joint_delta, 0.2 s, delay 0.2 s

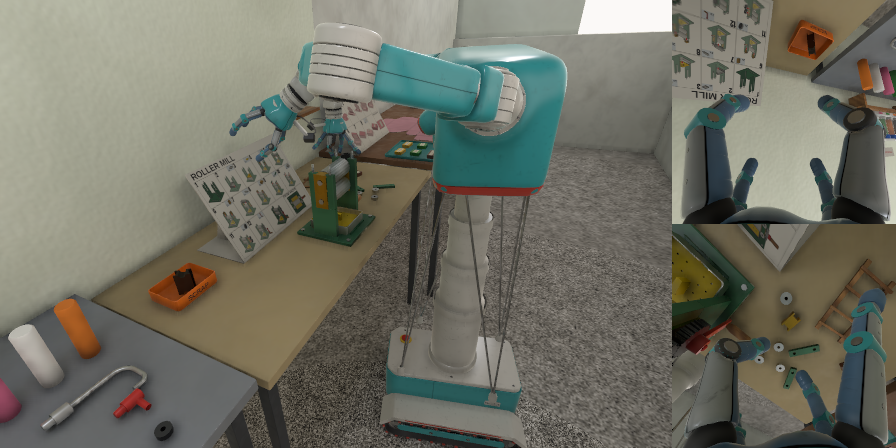R joints 71 57 -72 101 -95 83 -18, 464 -245 190, 0 0 -100, -25 -97 -1, 44, tips 0 -29 123, 92 0 112, 0 29 123, -92 0 112. L joints 97 67 -85 121 -128 75 -135, 545 237 382, 77 10 -63, -53 66 -54, 96, tips 0 55 123, 55 0 123, 0 -55 123, -55 0 123. Torso joints 491. Base. Camera 152 1015 619, 22 -84 -49, -97 -22 -6

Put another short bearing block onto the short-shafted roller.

R413458459430416406460500t500501500i504500496m500500500r496500496 L500500500500500500500501t500501500i500500500r499500500 B500500500
